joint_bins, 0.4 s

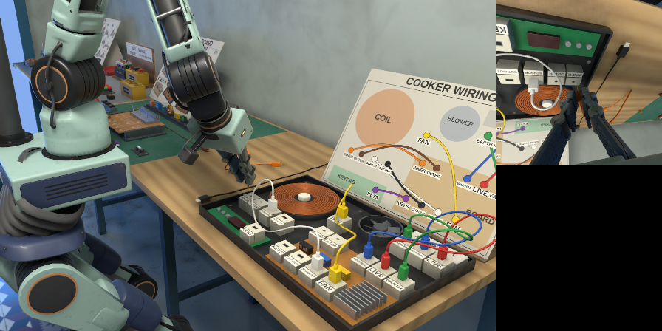R joints 52 18 -19 135 58 51 -142, 290 -242 891, 52 26 -81, -42 91 2, 11. Torso joints 303. Base. Camera -195 -942 1257, 53 76 -38, 82 -58 0

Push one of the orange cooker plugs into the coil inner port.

142 140 131 130 152 137 98 0 128 128 128 128
